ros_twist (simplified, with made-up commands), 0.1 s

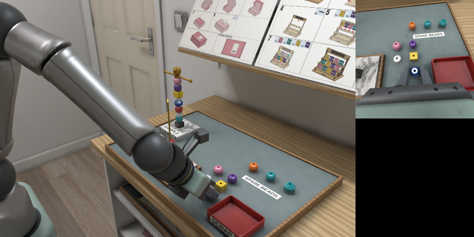R 437 -353 38, 64 -1 -77, -1 -100 0, 27. Camera 30 -779 525, 54 71 -44, 78 -62 -4

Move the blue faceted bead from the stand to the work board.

twist: {linear: {x: 0.000, y: 0.000, z: 0.000}, angular: {x: 0.00, y: 0.00, z: 0.00}}
gripper: {position: 0.042}
